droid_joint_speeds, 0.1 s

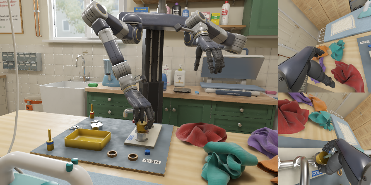R joints 46 98 -144 86 -35 0 144, 525 -267 87, 0 1 -100, 90 44 1, 49, tips 15 15 124, 23 79 126, 6 78 125, -10 40 66, -21 39 59. L joints 10 82 -74 87 45 -93 68, 546 -17 310, 0 0 -100, -100 0 0, 96, tips 15 12 123, 21 -106 124, 4 -106 125, -13 -107 122, -28 -104 102. Torso joints 720. Base. Camera 1223 -491 352, -94 28 -18, 28 96 3

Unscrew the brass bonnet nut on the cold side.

[0.01, 0.01, 0.01, 0.11, 2.67, -0.25, -2.46, 0.49, 0.000, 0.000, 0.000, 0.000, 0.000, 0.000, 0.000, 0.000, 0.000, 0.000, 0.000, 0.000, 0.000, 0.000, 0.000, -0.01, 0.01, 0.00, 0.00, 0.00, -0.01, 0.01, 0.00, 0.000, 0.000, 0.000, 0.000, 0.000, 0.000, 0.000, 0.000, 0.000, 0.000, 0.000, 0.000, 0.000, 0.000, 0.000, -0.001, 0.000, 0.000, 0.00]
